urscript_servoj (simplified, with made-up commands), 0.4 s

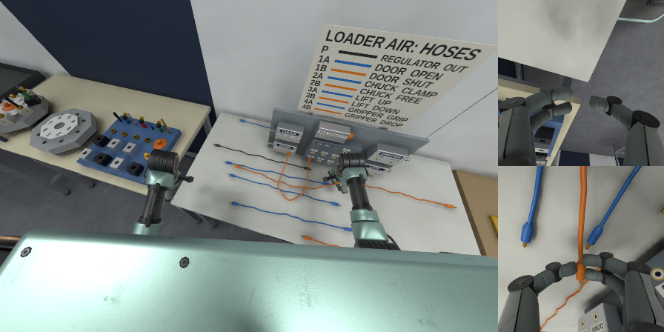R joints 7 17 85 4 -87 -20, 473 -401 45, 8 -23 -97, 95 32 0, 6, tips 0 -13 129, 12 9 130, -12 12 131. L joints -7 11 116 -4 -110 1, 371 339 126, -1 26 -97, -100 -3 0, 22, tips 0 20 129, 12 -19 130, -12 -19 131. Torso joints 862. Base. Camera 119 4 787, 50 3 -86, 6 -100 0
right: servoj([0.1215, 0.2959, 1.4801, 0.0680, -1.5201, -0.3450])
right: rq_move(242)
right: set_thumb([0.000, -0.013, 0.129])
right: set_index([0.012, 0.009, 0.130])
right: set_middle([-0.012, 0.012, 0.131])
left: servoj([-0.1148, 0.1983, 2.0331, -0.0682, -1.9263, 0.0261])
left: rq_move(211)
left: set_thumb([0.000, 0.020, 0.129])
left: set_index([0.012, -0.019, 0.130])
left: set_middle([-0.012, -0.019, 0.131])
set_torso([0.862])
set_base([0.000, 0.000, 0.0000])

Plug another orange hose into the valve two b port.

right: servoj([0.1682, 0.2266, 1.4773, 0.0830, -1.4579, -0.8902])
right: rq_move(255)
right: set_thumb([0.000, 0.000, 0.121])
right: set_index([0.012, -0.001, 0.124])
right: set_middle([-0.012, -0.001, 0.123])
left: servoj([-0.1155, 0.1986, 2.0341, -0.0675, -1.9261, 0.0267])
left: set_thumb([0.000, 0.021, 0.129])
left: set_index([0.012, -0.020, 0.131])
